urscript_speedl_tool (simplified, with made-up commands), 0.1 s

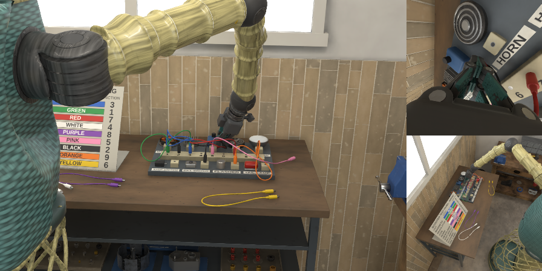R 81 716 1865, -27 85 45, 8 49 -87, 0. Base. Camera 775, 1 35 94, 100 -2 0

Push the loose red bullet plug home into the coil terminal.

speedl(in_tool([-0.003, 0.002, -0.055, 0.00, 0.00, 0.00]), a=5)
rq_move(229)
set_base([0.000, 0.000, 0.00])
